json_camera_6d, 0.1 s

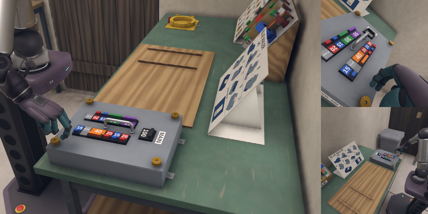R -309 75 875, -1 82 57, 98 12 -16, 41, tips 14 18 124, 24 75 125, 7 75 125, -10 40 64, -21 39 58. Base. Camera 672, 1 -83 -56
{"arm": {"position": [-0.309, 0.075, 0.875], "rotation": [0.201, -0.552, 0.809, 0.979, 0.121, -0.161], "gripper": 0.041, "thumb": [0.014, 0.018, 0.124], "index": [0.024, 0.075, 0.125], "middle": [0.007, 0.075, 0.125], "ring": [-0.010, 0.040, 0.064], "little": [-0.021, 0.039, 0.058]}, "base": [0.000, 0.000, 0.000]}

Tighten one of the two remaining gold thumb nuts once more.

{"arm": {"position": [-0.270, 0.070, 0.859], "rotation": [0.176, -0.555, 0.813, 0.984, 0.107, -0.140], "gripper": 0.041, "thumb": [0.015, 0.019, 0.124], "index": [0.024, 0.075, 0.125], "middle": [0.007, 0.075, 0.125], "ring": [-0.010, 0.040, 0.066], "little": [-0.021, 0.039, 0.059]}, "base": [0.000, 0.000, 0.000]}
